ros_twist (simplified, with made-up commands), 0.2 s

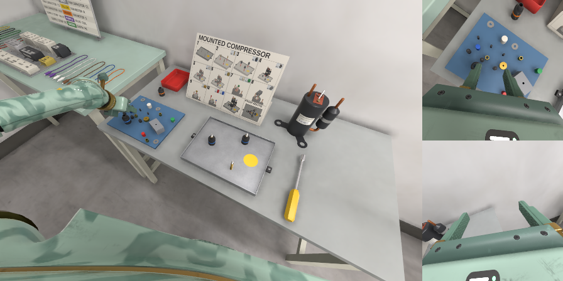R 419 -570 292, 88 -39 -28, -43 -90 -6, 110. L 541 478 105, 53 6 -85, 11 -99 1, 48. Base. Head 14 55. Camera 135 17 604, 55 14 -82, 24 -97 0

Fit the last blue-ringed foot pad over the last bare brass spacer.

right_twist: {linear: {x: 0.000, y: 0.000, z: 0.000}, angular: {x: 0.00, y: 0.00, z: 0.00}}
right_gripper: {position: 0.110}
left_twist: {linear: {x: 0.003, y: 0.142, z: -0.050}, angular: {x: 0.00, y: 0.00, z: -0.02}}
left_gripper: {position: 0.048}
cmd_vel: {linear: {x: 0.000, y: 0.000}, angular: {z: 0.00}}
head: {pan: 0.00, tilt: 0.00}
